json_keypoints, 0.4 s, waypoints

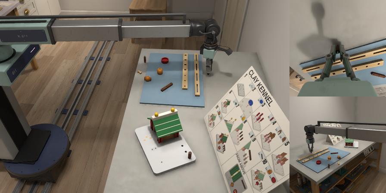R 1105 118 38, 7 -2 -100, -31 -95 0, 11. Camera 936 -1012 826, -12 74 -66, 99 12 -4
{"arm": {"points": [1096.4, 120.1, 157.4, 1109.3, 132.3, 37.7, 1099.8, 102.9, 37.7]}}

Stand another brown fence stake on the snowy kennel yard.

{"arm": {"points": [1084.7, 62.0, 199.7, 1097.4, 71.4, 80.0, 1086.1, 46.6, 80.0]}}
